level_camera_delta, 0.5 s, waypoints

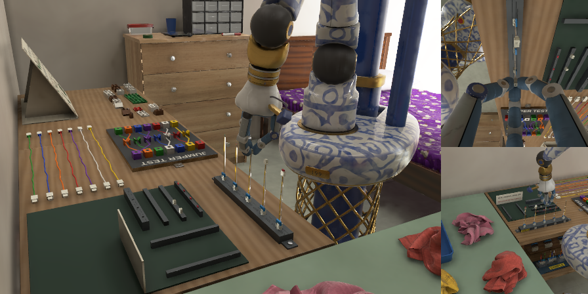R 66 293 768, -10 98 17, -99 -11 7, 0, tips 0 -8 146, 8 7 147, -5 3 146. Camera 430, 0 36 93, 100 -1 0

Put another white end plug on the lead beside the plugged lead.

R500502499512500506500t500505498i495494497m501499500
